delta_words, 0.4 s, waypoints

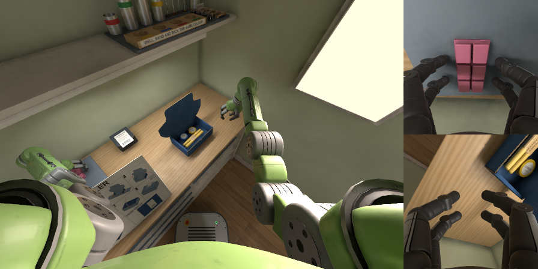R 161 627 575, -20 96 17, -98 -21 1, 32, tips 19 -24 146, 18 24 147, -18 24 147, -18 -24 146. L -726 772 259, -9 99 7, -66 -1 -75, 71, tips 18 44 146, 18 -44 146, -18 -44 147, -18 44 147. Base. Head 0 55. Camera 1659, 0 82 57, 100 0 0

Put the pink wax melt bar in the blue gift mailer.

R right 0 open 1t500500500i500500500m500500500r500501500 L right 0 close 11t500495500i500505500m500505500r500495500 B500500500
